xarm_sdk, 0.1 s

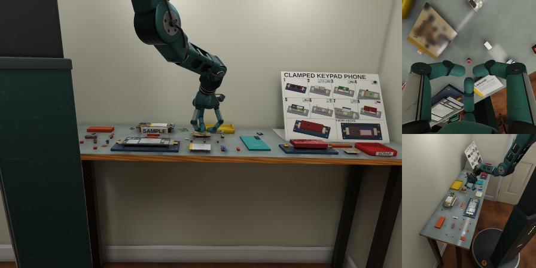R 439 124 43, -1 0 -100, -42 -91 0, 16, tips 0 -16 136, 14 8 136, -14 8 136. Base. Camera -186 -543 296, 65 71 -28, 75 -67 3
arm.set_servo_cartesian([439.5, 124.3, 43.1, 179.7, 0.6, -25.1])
arm.set_gripper_position(89)
arm.move_thumb(0.0, -16.1, 136.4)
arm.move_index(13.9, 8.0, 136.4)
arm.move_middle(-13.9, 8.0, 136.4)
base.move(0.0, 0.0, 0.0)

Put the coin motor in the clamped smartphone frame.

arm.set_servo_cartesian([440.2, 125.0, 41.0, 179.8, 0.2, -25.1])
arm.set_gripper_position(91)
arm.move_thumb(0.0, -16.2, 136.5)
arm.move_index(13.8, 8.7, 136.6)
arm.move_middle(-13.8, 8.7, 136.5)
